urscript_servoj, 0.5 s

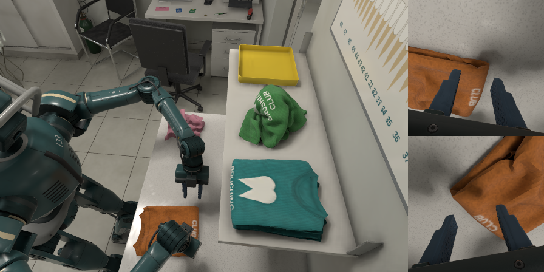R joints 79 38 -71 93 -94 90 -10, 511 -142 995, 7 21 -98, -89 45 3, 52. L joints 95 23 -96 81 -74 71 -36, 519 23 991, -1 -33 -94, 100 -1 -1, 40. Torso joints 405. Base. Camera 583 -357 1813, -4 62 -78, 100 6 0
servoj([1.3768, 0.6685, -1.2437, 1.6245, -1.6460, 1.5706, -0.1767]) # right
rq_move(135) # right
servoj([1.6497, 0.4048, -1.6683, 1.4100, -1.2883, 1.2420, -0.6219]) # left
rq_move(161) # left
set_torso([0.405])
set_base([0.000, 0.000, 0.0000])

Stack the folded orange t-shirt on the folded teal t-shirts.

servoj([1.3426, 0.6737, -1.2084, 1.5223, -1.5704, 1.5339, -0.5931]) # right
rq_move(147) # right
servoj([1.6353, 0.3185, -1.6651, 1.3162, -1.2905, 1.2410, -0.6295]) # left
rq_move(154) # left
set_base([0.000, 0.000, 0.0001])
